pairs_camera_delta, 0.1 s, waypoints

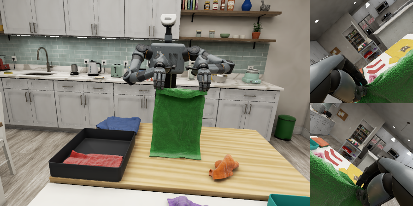R 34 -85 1078, -6 99 -11, -5 -12 -99, 3, tips 17 42 121, 25 61 124, 6 61 124, -13 57 121. L 258 -77 1060, -5 99 -13, 5 14 99, 1, tips 16 -41 122, 24 -58 126, 6 -59 126, -13 -50 121. Base. Camera 1388, 3 -96 -28

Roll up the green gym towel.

R: position x=+2 y=+38 z=+68 rotation rx=+3.7 ry=+0.1 rz=+0.1 grip=-3 thumb thumb_x=+2 thumb_y=+8 thumb_z=-3 index index_x=-1 index_y=-10 index_z=-3 middle middle_x=+0 middle_y=-3 middle_z=-2 ring ring_x=+0 ring_y=+1 ring_z=+0 | L: position x=+2 y=+38 z=+67 rotation rx=+3.4 ry=+0.2 rz=-0.4 grip=-1 thumb thumb_x=+5 thumb_y=-27 thumb_z=-14 index index_x=-2 index_y=+21 index_z=-9 middle middle_x=+0 middle_y=+12 middle_z=-6 ring ring_x=+0 ring_y=+0 ring_z=+0 | base forward=+0 left=+0 turn_left=+0.0
